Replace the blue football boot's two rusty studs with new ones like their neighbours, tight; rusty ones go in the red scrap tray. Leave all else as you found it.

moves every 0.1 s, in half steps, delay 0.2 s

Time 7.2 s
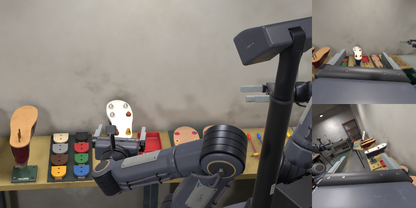C532 R581720622400507499501527596110e634664564 L486712553506507600600498494110e544667471

hold
B502505502
B507516508
B513531515
R490498497 L490502497 B517544520
B519549522
B518546521
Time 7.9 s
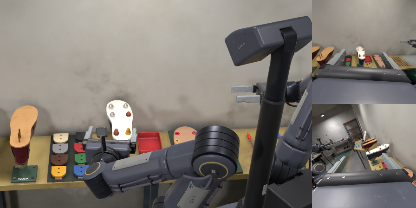C532 R561720619400507495497527596110e620664563 L469712546501507600600498499110e534667467

B514536517
B509522510
hold
hold
hold
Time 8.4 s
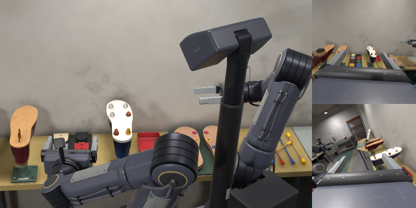C532 R542720615401507491493527596110e601664563 L453712539497507600600498503110e520667462

hold
hold
hold
hold
hold
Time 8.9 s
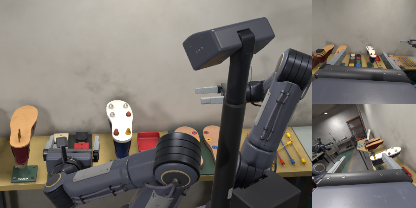C532 R543720616401507491493527596110e601664563 L454712539497507600600498503110e520667462

R487504508505500492460
R472512517509502482460
R455520528514502468460
R444528538519502460500
R437530545524504453500
R433532547524504449460
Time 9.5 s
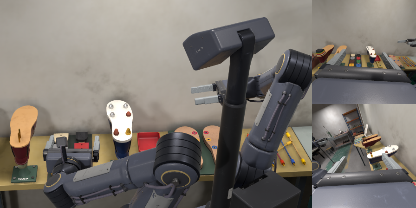C532 R536723620403524492497520598104e602664562 L454712539497507600600498503110e520667462

R435530548524502449460
R437530549524500449460
R435530551524500449473
R435528551524500449500
R437528549524498449500
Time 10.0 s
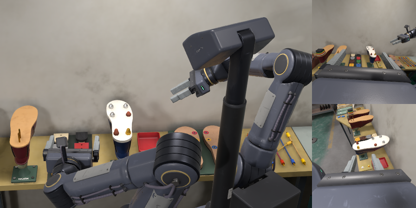C532 R519732633424565502502499600032e600666571 L454712539497507600600498503110e520667462

R439526549523498450500
R440524547520498451500
R447520544518498454500
R461516534514498464500
R476510522511500476500
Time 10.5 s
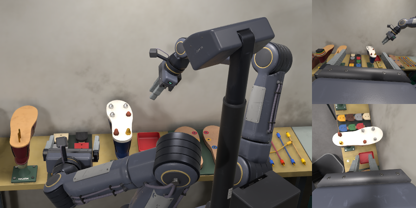C532 R501739647463591517493479597027e583670589 L454712539497507600600498503110e520667462

R489504510506500487500
hold
hold
hold
hold
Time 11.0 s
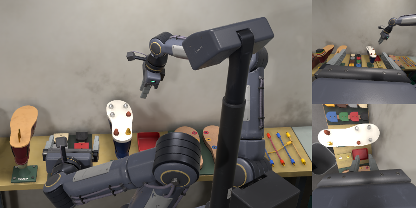C532 R497741651474594522490475596027e575672592 L454712539497507600600498503110e520667462

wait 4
R504498498
hold
R502498497
hold
hold
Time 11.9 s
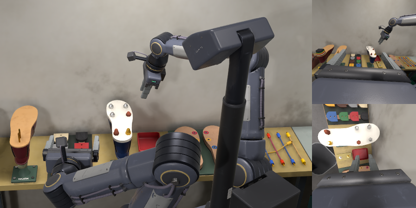C532 R498741650473594522490475596027e576672592 L454712539497507600600498503110e520667462

R488508497494500491500
R474522495487500484500
R458538494479500474500
R449542493473500468500
R453538491476500470500
R468526491483500479500
